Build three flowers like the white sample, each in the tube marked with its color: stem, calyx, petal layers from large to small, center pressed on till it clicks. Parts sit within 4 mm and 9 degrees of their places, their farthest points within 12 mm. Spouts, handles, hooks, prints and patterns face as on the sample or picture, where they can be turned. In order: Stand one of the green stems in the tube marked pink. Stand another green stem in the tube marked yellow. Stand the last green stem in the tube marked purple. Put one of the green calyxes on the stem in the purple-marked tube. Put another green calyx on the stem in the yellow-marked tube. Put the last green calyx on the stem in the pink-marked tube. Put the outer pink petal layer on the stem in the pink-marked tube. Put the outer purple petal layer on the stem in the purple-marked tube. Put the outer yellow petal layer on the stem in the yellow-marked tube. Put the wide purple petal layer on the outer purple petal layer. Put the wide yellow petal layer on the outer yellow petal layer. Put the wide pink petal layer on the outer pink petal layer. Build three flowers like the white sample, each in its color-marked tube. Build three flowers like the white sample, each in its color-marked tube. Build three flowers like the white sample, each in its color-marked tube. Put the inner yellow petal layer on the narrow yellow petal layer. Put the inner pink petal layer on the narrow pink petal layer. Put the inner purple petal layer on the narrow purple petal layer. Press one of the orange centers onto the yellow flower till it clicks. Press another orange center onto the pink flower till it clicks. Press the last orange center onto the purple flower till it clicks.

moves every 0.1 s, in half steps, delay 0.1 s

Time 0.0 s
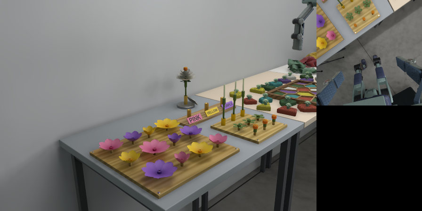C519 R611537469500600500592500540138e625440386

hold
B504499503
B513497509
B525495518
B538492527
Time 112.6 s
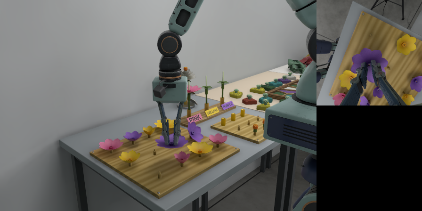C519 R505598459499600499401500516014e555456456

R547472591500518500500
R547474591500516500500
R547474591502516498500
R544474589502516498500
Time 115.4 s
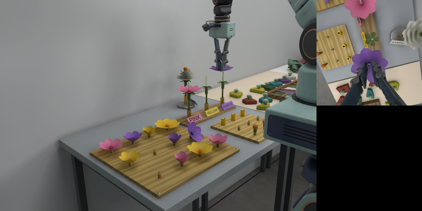C519 R564569576500600500434500575014e586465497

R518504546
R519506548
R516506540
R510508531
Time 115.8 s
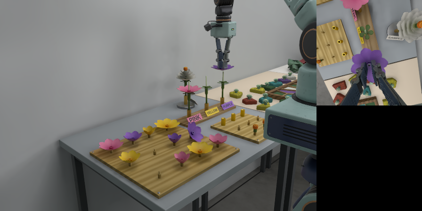C519 R568570586500600500434500575014e587473505

R506512515
R501516504
R500516500
R500520500
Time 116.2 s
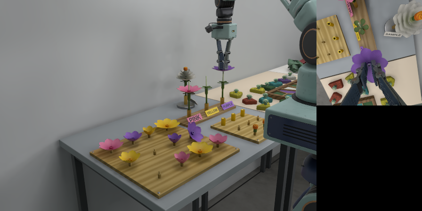C519 R569572589500600500434500575014e588475507

R500528500
R500534500
R500538498
R500536500
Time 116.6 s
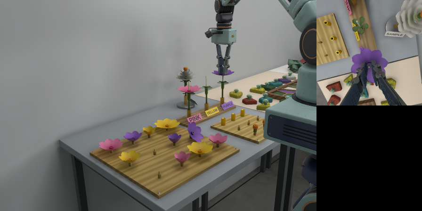C519 R569579589500600500434500575014e587478509

R500528500
R500516500
R500506500
hold
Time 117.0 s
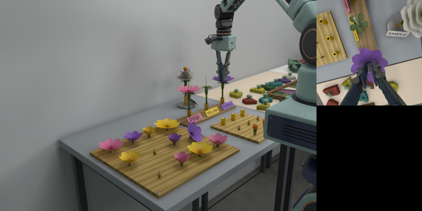C519 R569584589500600500434500575014e587479510

hold
R500502500498500500510
R500502500498500500508
R500504500500500500500
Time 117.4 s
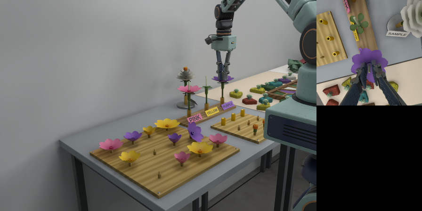C519 R569584589500600500434500575018e587480510

hold
R500500498
R500496500
R500482500
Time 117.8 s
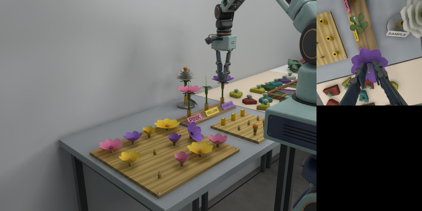C519 R569583589500600500434500575021e587479510

R500464500
R498440500
R495420497500498500500
R488410489500492500500
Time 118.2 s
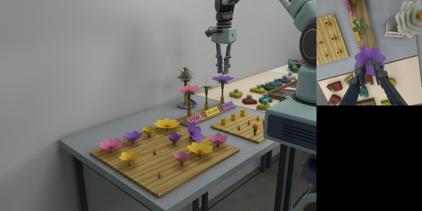C519 R569571588500600500433500575022e588475506

R479406479500488500500e492464469
R465412468498484500500
R451426454498480500500
R442448443500480500500
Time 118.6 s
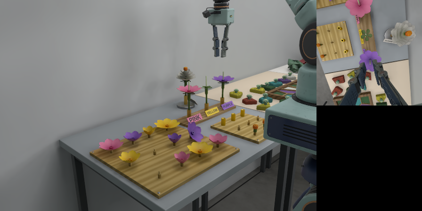C519 R563554583500600500426500568022e587468501

R435470434500482500500
R428490431498482500500
R428508433498480500500
R428520431498480500500
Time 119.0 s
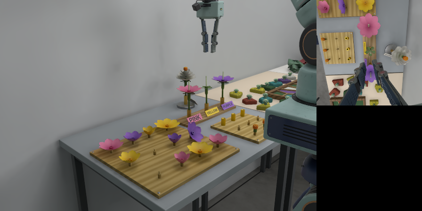C519 R546549566500600500416500554022e583459488

R430530433500480500500
R430538433500480500500
R435544436498482500500
R437548440498482500500
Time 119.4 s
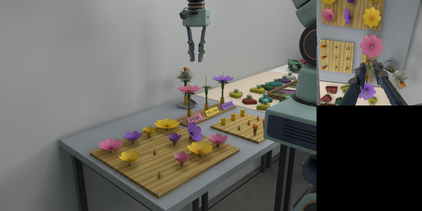C519 R533556553500600500410500543022e579457484

R437556440500480500500
R439560440500480500500
R444562445500482500500
R446568447498480502500
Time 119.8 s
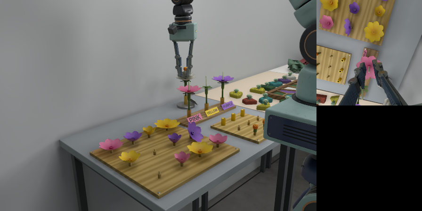C519 R519568540501600500404500529022e573458482

R447572449498480502500
R451578452500480500500e456526506
R456578460500482500500e454530506
R463582465500484502500
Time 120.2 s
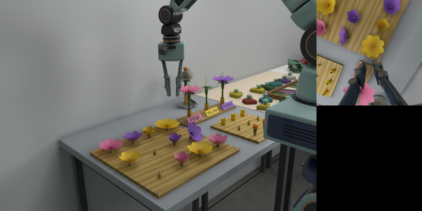C519 R508585529501600500401501514022e565463484

R472588472500486502500
R481578478500490500500
R488558489500494500500
R495530497
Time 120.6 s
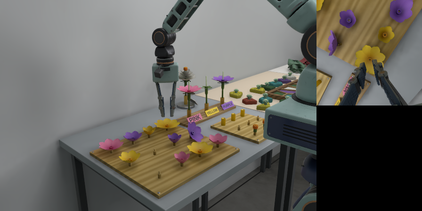C519 R502602523501600499400501505022e556472487

R500512500
hold
hold
R500508498
R499518496
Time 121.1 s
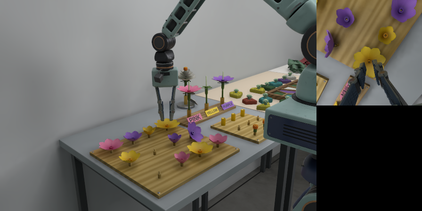C519 R502605523500600500400500504022e555474488

R502526498
R502528500
R500524500
R498516500
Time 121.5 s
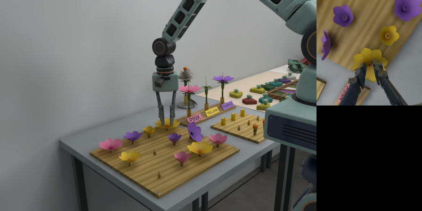C519 R502610523500600500400500505022e553477490

hold
hold
R500512500500502500490
hold
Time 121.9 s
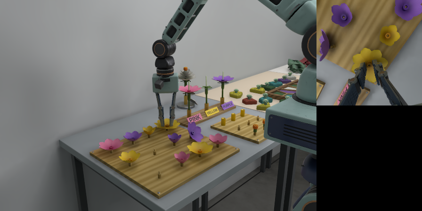C519 R502611523500600500400500505021e553477490

R500512500500500500500
R500510500500500500495
hold
hold
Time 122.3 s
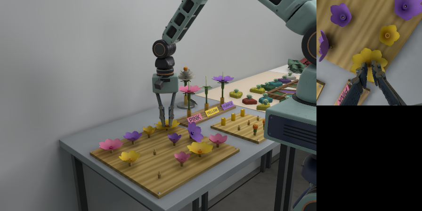C519 R502611523500600500400500505014e552477490

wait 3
R500506500
R500504500
R500500500
R500496500
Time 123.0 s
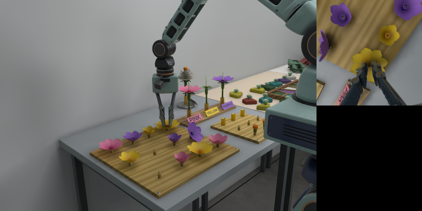C519 R502611523500600500400500505014e553477490

R500492500
R500488498
R500484500
R500480500
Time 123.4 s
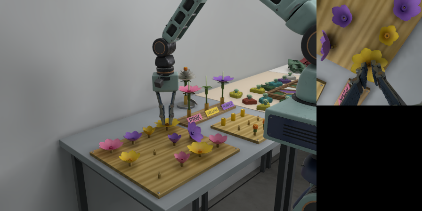C519 R502608523500600500400500505014e554475489

R500474500
R502458502
R505436503500506500500
R509422509498514500500
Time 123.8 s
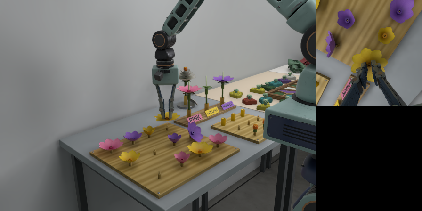C519 R502599523499600501400499507014e557470486

R514416516498524498500
R522420525500532498500
R531426534500534500500
R540434543500534500500
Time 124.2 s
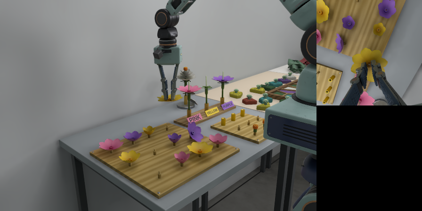C519 R507581528500600500404500528014e564462482

R547444550500534500500
R552456555500534500500
R555468559500532498500e517496506
R557476563500532498500e512502511
